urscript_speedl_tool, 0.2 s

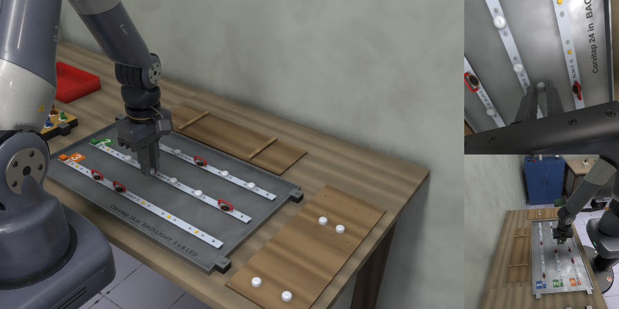R -171 592 857, 1 100 0, -61 1 -79, 16. Base. Camera 640, 0 55 84, 100 -1 0

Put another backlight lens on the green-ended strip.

speedl(in_tool([-0.237, -0.037, 0.002, 0.00, 0.00, 0.00]), a=5)
rq_move(255)
set_base([0.000, 0.000, 0.00])
